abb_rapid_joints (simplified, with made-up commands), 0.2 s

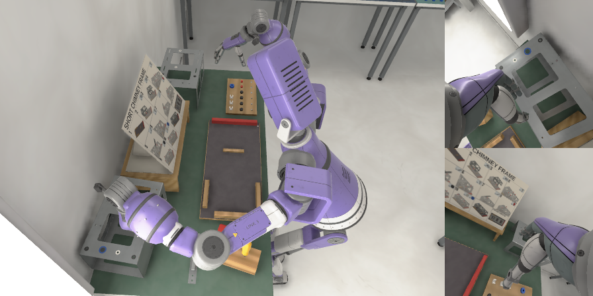R joints 24 82 52 116 89 -102 20, 375 -423 346, 0 0 -100, 100 0 0, 96, tips 15 -12 123, 21 106 124, 4 106 125, -13 107 122. L joints 120 50 -77 74 92 -102 118, 576 276 217, 3 -67 -75, 4 -74 67, 40, tips 15 -20 125, 21 -74 125, 4 -75 125, -12 -75 122. Torso joints 401. Base. Camera 227 728 1211, 9 -61 -78, -98 -18 3
T_ROB_R: MoveAbsJ [23.9,81.6,52.4,115.8,88.9,-102.1,19.6], v10, fine, tool0;
T_ROB_R: g_MoveTo 96.0;
T_ROB_R: Set_thumb [14.9,-12.0,123.1];
T_ROB_R: Set_index [21.1,105.6,124.2];
T_ROB_R: Set_middle [3.9,106.3,125.3];
T_ROB_R: Set_ring [-12.5,106.7,121.6];
T_ROB_L: MoveAbsJ [120.0,50.2,-76.9,74.5,91.5,-102.0,117.6], v10, fine, tool0;
T_ROB_L: g_MoveTo 39.8;
T_ROB_L: Set_thumb [15.2,-19.7,124.6];
T_ROB_L: Set_index [20.9,-74.5,125.4];
T_ROB_L: Set_middle [4.1,-74.6,125.1];
T_ROB_L: Set_ring [-12.4,-75.3,121.7];
Set_torso [401.5];
Set_base [0.0,0.0,0.0];

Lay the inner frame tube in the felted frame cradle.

T_ROB_R: MoveAbsJ [24.0,81.4,52.5,115.7,88.8,-102.3,19.3], v150, fine, tool0;
T_ROB_L: MoveAbsJ [120.1,50.2,-76.9,74.7,91.5,-102.1,117.8], v300, fine, tool0;
T_ROB_L: g_MoveTo 40.2;
T_ROB_L: Set_thumb [15.0,-19.5,124.8];
T_ROB_L: Set_index [20.9,-73.9,125.6];
T_ROB_L: Set_middle [4.1,-74.0,125.3];
T_ROB_L: Set_ring [-12.4,-75.2,121.7];
Set_base [14.3,19.5,-4.9];
